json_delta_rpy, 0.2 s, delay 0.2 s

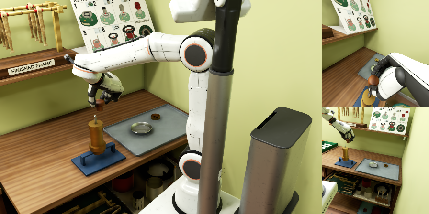R 588 -54 288, 40 -3 -92, -2 -100 3, 36, tips 21 38 176, 33 95 178, 8 97 178, -15 61 79, -31 59 72. Base. Camera -371 759 923, 54 -69 -47, -78 -62 2

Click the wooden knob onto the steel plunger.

{"arm": {"position": {"x": -0.9, "y": 5.6, "z": -0.1}, "rotation": {"roll": 0.0, "pitch": 0.0, "yaw": 0.3}, "grip": 0.16}}
